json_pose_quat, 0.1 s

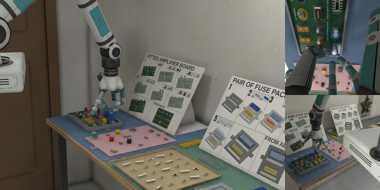R 508 245 70, 0 1 -100, 84 -54 -1, 24, tips 0 -20 146, 110 -36 132, 12 16 147, -12 16 146, -110 -36 132. Base. Camera 228 -1583 650, 21 94 -27, 98 -22 0
{"arm": {"position": [0.508, 0.245, 0.070], "rotation": [0.004, -0.877, -0.480, -0.002], "gripper": 0.024, "thumb": [0.000, -0.020, 0.146], "index": [0.110, -0.036, 0.132], "middle": [0.012, 0.016, 0.147], "ring": [-0.012, 0.016, 0.146], "little": [-0.110, -0.036, 0.132]}, "base": [0.000, 0.000, 0.000]}

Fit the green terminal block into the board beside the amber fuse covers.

{"arm": {"position": [0.489, 0.213, 0.068], "rotation": [0.007, -0.830, -0.558, -0.004], "thumb": [0.000, -0.020, 0.147], "index": [0.113, -0.037, 0.129], "middle": [0.011, 0.017, 0.147], "ring": [-0.012, 0.015, 0.147], "little": [-0.113, -0.037, 0.129]}}
